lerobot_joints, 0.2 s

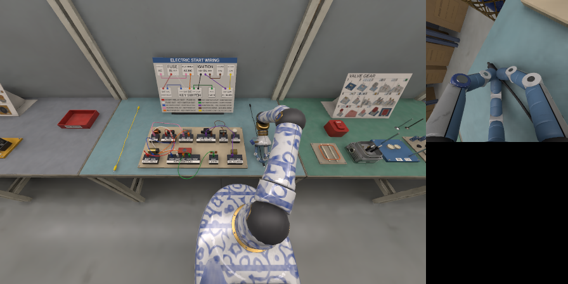R joints 24 71 17 72 -26 92 -1, 405 -147 13, -78 -4 -62, 62 3 -78, 2, tips 0 -9 146, 8 3 145, -8 3 145. Torso joints 575. Base. Head 0 55. Camera 12 151 769, 57 0 -82, 0 -100 0
{"j1.pos": 24.3, "j2.pos": 71.0, "j3.pos": 17.0, "j4.pos": 71.6, "j5.pos": -26.4, "j6.pos": 92.5, "j7.pos": -1.4, "grip.pos": 1, "thumb_x.pos": 0.0, "thumb_y.pos": -9.2, "thumb_z.pos": 146.2, "index_x.pos": 8.4, "index_y.pos": 2.7, "index_z.pos": 144.9, "middle_x.pos": -8.4, "middle_y.pos": 3.0, "middle_z.pos": 144.6, "t1.pos": 575.4, "forward.pos": 0.0, "left.pos": 0.0, "turn_left.pos": 0.0, "pan.pos": 0.0, "tilt.pos": 55.0}

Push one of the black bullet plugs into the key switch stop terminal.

{"j1.pos": 24.4, "j2.pos": 71.1, "j3.pos": 16.9, "j4.pos": 71.8, "j5.pos": -26.5, "j6.pos": 92.2, "j7.pos": -1.4, "grip.pos": 0, "thumb_x.pos": 0.0, "thumb_y.pos": -6.5, "thumb_z.pos": 148.1, "index_x.pos": -4.7, "index_y.pos": 1.8, "index_z.pos": 138.8, "middle_x.pos": 4.6, "middle_y.pos": 2.9, "middle_z.pos": 138.6, "t1.pos": 575.1, "forward.pos": 0.0, "left.pos": -0.1, "turn_left.pos": 0.0, "pan.pos": 0.0, "tilt.pos": 55.0}
